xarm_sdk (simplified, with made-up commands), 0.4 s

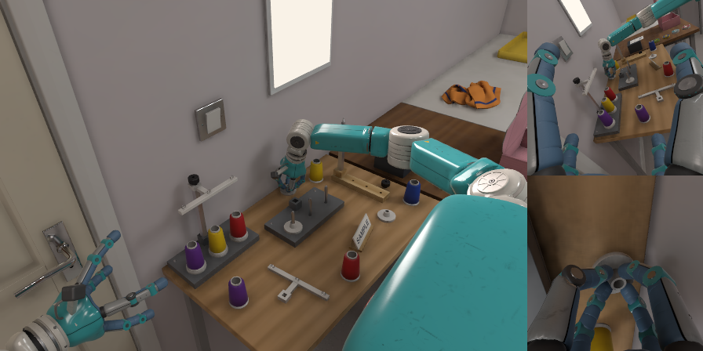R 631 -412 23, 25 -4 -97, 61 -77 19, 16, tips 0 -12 123, 13 0 124, 0 18 123, -13 0 123. L 461 245 325, 5 -99 -11, -94 -9 33, 126, tips 0 73 123, 73 0 123, 0 -73 123, -73 0 123. Base. Camera 5 450 821, 53 -62 -58, -79 -61 -5
right.set_servo_cartesian([631.2, -411.8, 22.9, 169.1, -9.7, 40.3])
right.set_gripper_position(111)
right.move_thumb(0.0, -12.2, 122.9)
right.move_index(13.5, 0.0, 124.1)
right.move_middle(0.0, 17.7, 123.5)
right.move_ring(-13.1, 0.0, 123.4)
left.set_servo_cartesian([461.4, 245.1, 324.6, 108.0, -69.4, -13.9])
left.set_gripper_position(850)
left.move_thumb(0.0, 72.7, 123.1)
left.move_index(72.8, 0.0, 123.1)
left.move_middle(0.0, -72.8, 123.1)
left.move_ring(-72.8, 0.0, 123.1)
base.move(0.0, 0.0, 0.0)

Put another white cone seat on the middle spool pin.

right.set_servo_cartesian([628.1, -410.3, 45.0, 170.2, -8.4, 40.2])
right.set_gripper_position(46)
right.move_thumb(0.0, -6.2, 121.0)
right.move_index(1.1, 0.0, 118.9)
right.move_middle(0.0, 8.3, 119.3)
right.move_ring(-4.0, 0.0, 118.9)
left.set_servo_cartesian([461.8, 244.9, 324.6, 108.1, -69.5, -14.0])
